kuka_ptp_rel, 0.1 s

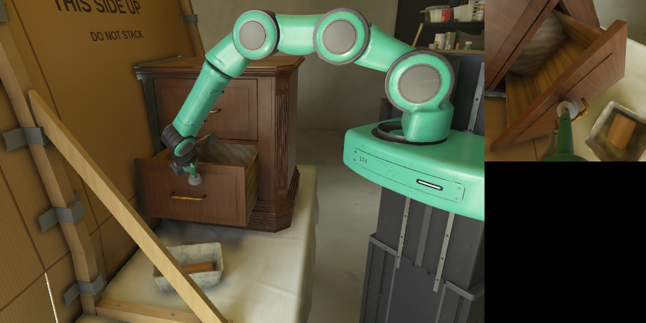R joints 51 61 15 70 -69 45 -2, 284 -550 282, -38 -58 -72, -25 82 -52, 40. Torso joints 914. Camera 667 389 732, -47 -80 -36, -86 52 -3

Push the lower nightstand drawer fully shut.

PTP_REL {A1 1.88, A2 0.65, A3 -0.33, A4 -0.87, A5 -0.57, A6 -0.86, A7 -1.33}
